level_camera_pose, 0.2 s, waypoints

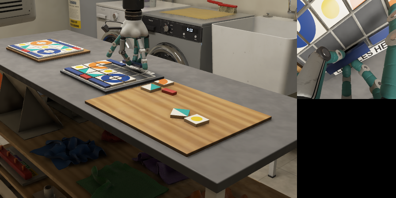R -50 384 1388, 0 100 0, 75 0 66, 20, tips 0 -18 147, 102 -33 138, 11 14 147, -10 14 147, -101 -33 138. Base. Camera 436, 0 36 93, 100 -1 0
R488596597500600500575500566020t500500500i500500500m500500500r500500500l500500500 B500500500

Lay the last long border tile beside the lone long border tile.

R487597598500600500575499566005t500504498m499497499r501497499
